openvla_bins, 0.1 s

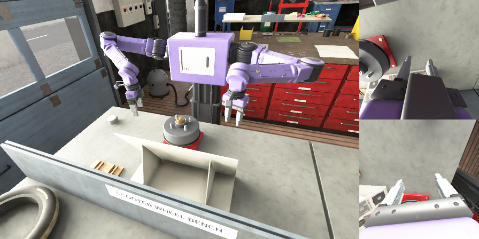R -223 -55 1000, 7 81 58, 11 -58 80, 80. L 234 3 819, 7 80 59, 74 35 -57, 42. Base. Camera 672, -7 -81 -59

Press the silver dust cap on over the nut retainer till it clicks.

113 128 137 128 128 128 217 128 128 128 128 128 128 113 128 128 128
